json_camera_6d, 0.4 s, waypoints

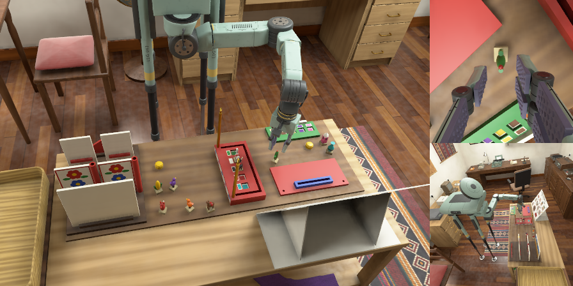R 225 8 1292, -4 68 74, -87 -39 31, 32. Base. Camera 1782, 5 -68 -74
{"arm": {"position": [0.225, 0.008, 1.292], "rotation": [-0.496, 0.624, -0.604, -0.867, -0.392, 0.307], "gripper": 0.032}, "base": [0.000, 0.000, 0.000]}

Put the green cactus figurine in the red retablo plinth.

{"arm": {"position": [0.222, 0.053, 1.338], "rotation": [-0.496, 0.630, -0.597, -0.867, -0.393, 0.306], "gripper": 0.032}, "base": [0.000, 0.000, 0.000]}
